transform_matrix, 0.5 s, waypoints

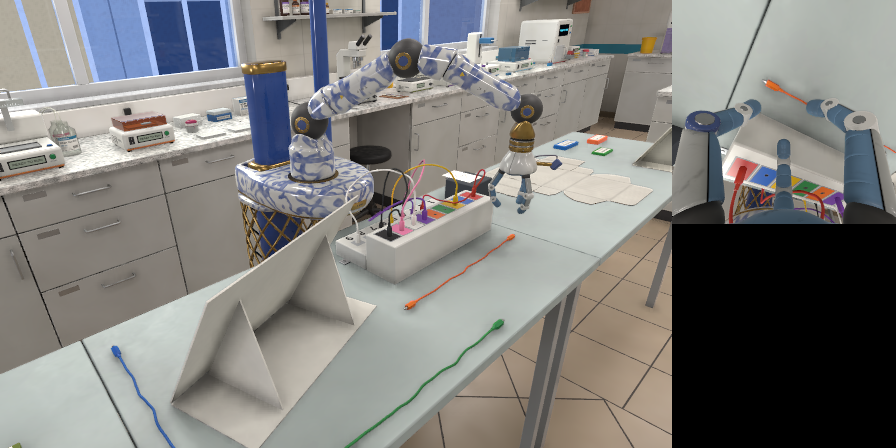R 582 277 120, 0 -1 -100, 3 -100 1, 59, tips 0 -38 147, 32 19 146, -33 18 146. Base. Camera 1106 -790 593, -70 58 -42, 66 75 -4
matrix: 1.000 0.026 0.000 0.582 0.026 -1.000 -0.013 0.277 -0.001 0.013 -1.000 0.120; gripper: 0.059; thumb: 0.000 -0.038 0.147; index: 0.032 0.019 0.146; middle: -0.033 0.018 0.146
base: 0.000 0.000 0.000

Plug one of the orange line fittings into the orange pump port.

matrix: 1.000 0.026 -0.001 0.582 0.026 -1.000 -0.013 0.277 -0.001 0.013 -1.000 0.111; gripper: 0.052; thumb: 0.000 -0.043 0.147; index: 0.023 0.014 0.146; middle: -0.024 0.013 0.146
